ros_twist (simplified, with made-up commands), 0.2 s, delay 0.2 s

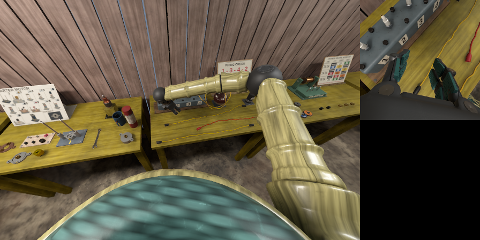R 747 148 923, 45 -25 -86, -69 -70 -16, 59. Base. Camera 126 11 1549, 63 10 -77, 16 -99 0

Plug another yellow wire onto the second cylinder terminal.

twist: {linear: {x: -0.082, y: 0.051, z: -0.060}, angular: {x: 0.38, y: 0.51, z: -0.27}}
gripper: {position: 0.059}
cmd_vel: {linear: {x: 0.000, y: 0.000}, angular: {z: 0.00}}
